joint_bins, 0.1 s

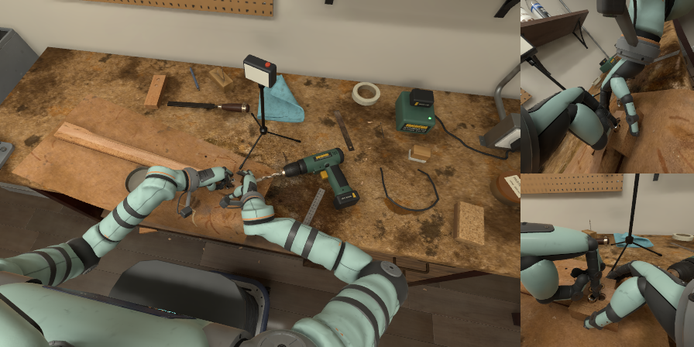R joints 36 45 -66 119 16 -61 139, 423 -40 26, 17 69 -71, 97 -23 1, 67, tips 12 -2 105, 17 77 106, 3 77 106. L joints 19 13 -33 113 46 -71 22, 411 -29 47, 16 -31 -94, -66 67 -33, 0, tips 18 -37 67, 14 -40 105, 5 -36 62. Torso joints 334. Base. Camera 119 -211 750, 44 12 -89, 20 -98 -4

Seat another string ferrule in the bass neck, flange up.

128 128 128 128 128 128 128 164 128 128 128 128 128 128 128 128 128 128 128 128 129 128 127 128 0 128 128 128 128 128 128 128 128 128 128 128 128 128
